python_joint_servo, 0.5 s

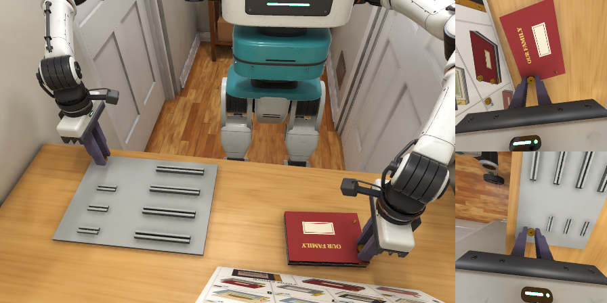R joints 107 78 -118 100 91 -78 -68, 413 -456 66, 1 0 -100, 100 -3 1, 21. L joints 96 17 -120 53 -67 71 115, 605 182 43, 0 0 -100, -99 10 0, 21. Torso joints 374. Base. Camera 902 -75 686, -65 -7 -76, -8 100 -2
right.servo_j([1.872, 1.367, -2.056, 1.748, 1.593, -1.368, -1.181])
right.gripper.move(0.021)
left.servo_j([1.678, 0.293, -2.102, 0.933, -1.174, 1.244, 2.011])
left.gripper.move(0.021)
torso.move(0.374)
base.move(0.000, 0.000, 0.000)

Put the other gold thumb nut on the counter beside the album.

right.servo_j([1.845, 0.976, -2.054, 1.734, 1.681, -1.294, -0.839])
right.gripper.move(0.000)
left.servo_j([1.643, 0.312, -2.010, 0.935, -1.260, 1.281, 0.861])
left.gripper.move(0.013)
torso.move(0.373)
